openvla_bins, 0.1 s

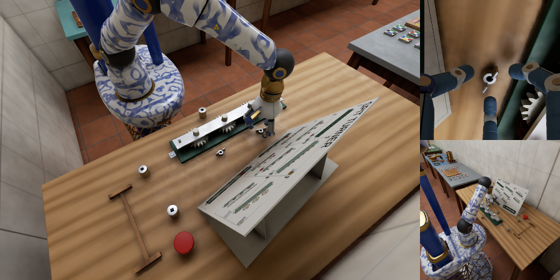R 180 -43 695, 5 57 82, -25 -79 56, 48, tips 0 -31 147, 29 17 146, -28 16 147. Base. Camera 1423, -5 -57 -82

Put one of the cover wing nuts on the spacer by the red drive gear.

128 128 129 128 128 128 70 128 129 128 127 127 128 129 127 128 128 128 128
